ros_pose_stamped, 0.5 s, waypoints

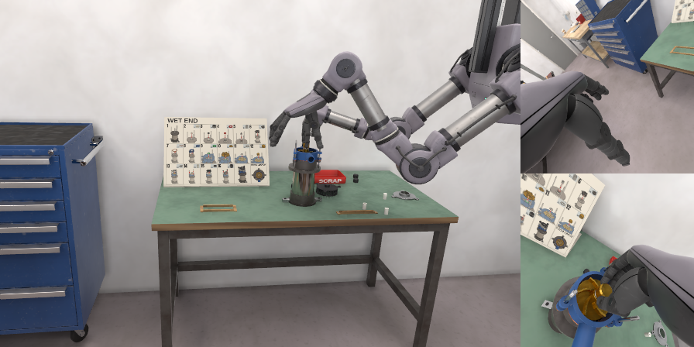R 612 -363 262, 1 1 -100, 20 -98 -1, 19, tips 14 30 124, 22 64 125, 5 64 125, -12 42 56, -28 39 51. L 590 286 412, 0 0 -100, -100 0 0, 96, tips 15 12 123, 26 -105 124, 5 -106 125, -16 -106 122, -40 -102 103. Base. Camera 493 1326 653, 17 -94 -30, -98 -19 4
right_pose: {position: {x: 0.6124, y: -0.3625, z: 0.2623}, orientation: {x: -0.995, y: -0.098, z: -0.005, w: 0.004}}
right_gripper: {position: 0.0193}
right_thumb: {thumb_x: 0.0141, thumb_y: 0.0297, thumb_z: 0.1241}
right_index: {index_x: 0.0220, index_y: 0.0643, index_z: 0.1253}
right_middle: {middle_x: 0.0050, middle_y: 0.0636, middle_z: 0.1248}
right_ring: {ring_x: -0.0117, ring_y: 0.0424, ring_z: 0.0555}
right_little: {little_x: -0.0276, little_y: 0.0394, little_z: 0.0515}
left_pose: {position: {x: 0.5897, y: 0.2856, z: 0.4124}, orientation: {x: -0.707, y: 0.707, z: 0.000, w: 0.001}}
left_gripper: {position: 0.0960}
left_thumb: {thumb_x: 0.0150, thumb_y: 0.0120, thumb_z: 0.1231}
left_index: {index_x: 0.0259, index_y: -0.1055, index_z: 0.1244}
left_middle: {middle_x: 0.0050, middle_y: -0.1062, middle_z: 0.1253}
left_ring: {ring_x: -0.0161, ring_y: -0.1063, ring_z: 0.1217}
left_little: {little_x: -0.0397, little_y: -0.1020, little_z: 0.1032}
base: {forward: 0.0000, left: 0.0000, turn_left: 0.000}

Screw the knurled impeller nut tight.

right_pose: {position: {x: 0.6131, y: -0.3640, z: 0.2627}, orientation: {x: -0.976, y: 0.217, z: -0.002, w: 0.000}}
right_gripper: {position: 0.0044}
right_thumb: {thumb_x: 0.0161, thumb_y: 0.0408, thumb_z: 0.1211}
right_index: {index_x: 0.0222, index_y: 0.0604, index_z: 0.1241}
right_middle: {middle_x: 0.0050, middle_y: 0.0603, middle_z: 0.1234}
right_ring: {ring_x: -0.0115, ring_y: 0.0420, ring_z: 0.0562}
right_little: {little_x: -0.0272, little_y: 0.0391, little_z: 0.0522}
left_pose: {position: {x: 0.5895, y: 0.2848, z: 0.4119}, orientation: {x: -0.707, y: 0.707, z: 0.000, w: 0.000}}
left_index: {index_x: 0.0259, index_y: -0.1054, index_z: 0.1244}
base: {forward: 0.0005, left: 0.0000, turn_left: 0.000}
